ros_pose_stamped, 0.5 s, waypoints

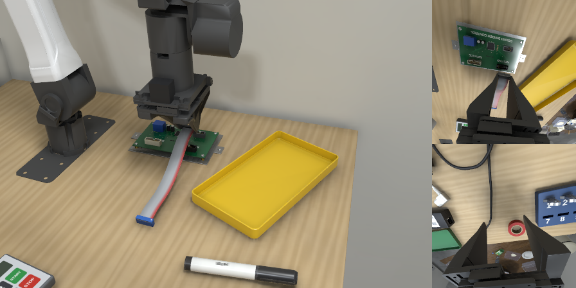R 400 -297 915, -5 -4 -100, -4 100 -4, 75. L 270 344 864, 2 0 -100, 100 5 2, 24. Camera 528 -205 1235, -30 77 -56, 94 35 -1
right_pose: {position: {x: 0.3996, y: -0.2971, z: 0.9155}, orientation: {x: 0.019, y: -0.999, z: 0.020, w: 0.025}}
right_gripper: {position: 0.0750}
left_pose: {position: {x: 0.2697, y: 0.3441, z: 0.8643}, orientation: {x: 0.688, y: 0.726, z: 0.006, w: 0.008}}
left_gripper: {position: 0.0237}

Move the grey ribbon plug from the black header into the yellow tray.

left_pose: {position: {x: 0.2703, y: 0.3026, z: 0.9681}, orientation: {x: 0.691, y: 0.723, z: 0.025, w: 0.013}}
left_gripper: {position: 0.0137}
